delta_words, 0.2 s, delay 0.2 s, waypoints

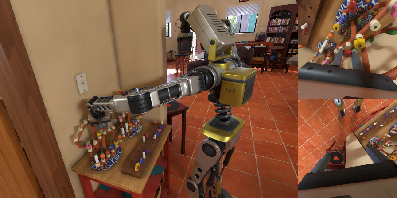R 240 127 1142, 0 100 0, -72 0 -69, 110. L -294 492 800, -6 91 42, -99 0 -14, 28. Base. Camera 1456, -2 38 92, 100 6 0

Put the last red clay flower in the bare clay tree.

R right 0 L down 9 ccw 1 close 6 B500500500
